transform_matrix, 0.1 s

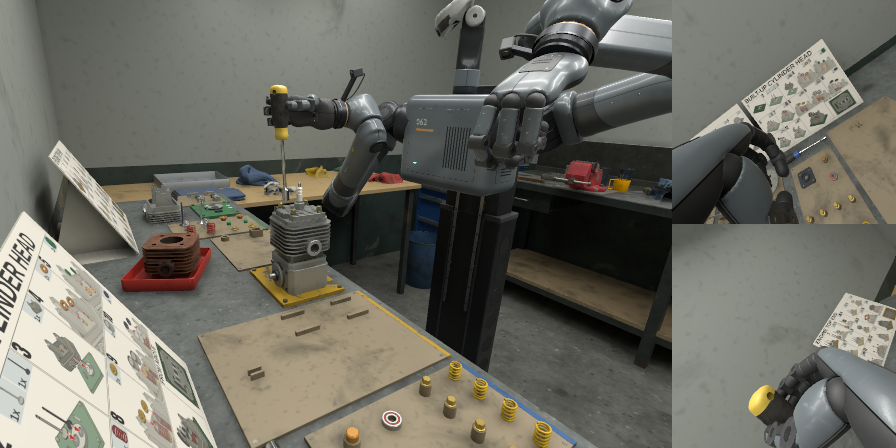R 569 -80 383, 90 44 -3, 44 -90 0, 25, tips 18 25 123, 25 67 125, 6 66 125, -14 64 121. L 539 375 317, 0 0 -100, -100 0 0, 6, tips 17 -30 108, 25 -62 109, 6 -44 75, -13 -40 66. Base. Camera 977 583 379, -62 -73 -29, -77 64 4
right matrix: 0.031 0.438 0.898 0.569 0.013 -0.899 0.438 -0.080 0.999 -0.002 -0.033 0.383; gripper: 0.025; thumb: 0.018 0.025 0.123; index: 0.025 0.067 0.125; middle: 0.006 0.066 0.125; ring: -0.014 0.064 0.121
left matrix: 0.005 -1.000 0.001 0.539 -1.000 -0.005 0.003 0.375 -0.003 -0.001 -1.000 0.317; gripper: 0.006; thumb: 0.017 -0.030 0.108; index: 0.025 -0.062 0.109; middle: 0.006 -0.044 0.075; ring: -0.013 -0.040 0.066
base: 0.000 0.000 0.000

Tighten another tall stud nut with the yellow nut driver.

right matrix: 0.065 0.588 0.806 0.578 0.018 -0.808 0.589 -0.063 0.998 -0.024 -0.063 0.383; gripper: 0.010; thumb: 0.024 0.069 0.102; index: 0.023 0.039 0.114; middle: 0.006 0.052 0.119; ring: -0.014 0.056 0.118
left matrix: 0.005 -1.000 0.002 0.539 -1.000 -0.005 0.003 0.375 -0.003 -0.002 -1.000 0.318; thumb: 0.017 -0.031 0.108; middle: 0.006 -0.043 0.074
